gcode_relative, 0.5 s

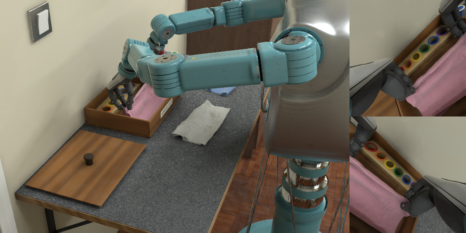R 604 -99 66, -24 0 -97, 97 0 -24, 0, tips 16 35 122, 20 49 123, 4 43 124. L 604 84 66, -24 0 -97, -97 0 24, 0, tips 14 -33 123, 19 -45 124, 4 -43 123. Base. Camera -9 1256 845, 30 -80 -53, -93 -36 1

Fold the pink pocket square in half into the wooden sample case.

T1 G91 G1 X15.4 Y0.0 Z-21.0 A0.0 B4.3 C0.1 S0.0
T2 G91 G1 X15.8 Y-0.4 Z-20.1 A-0.1 B4.2 C0.0 S0.0
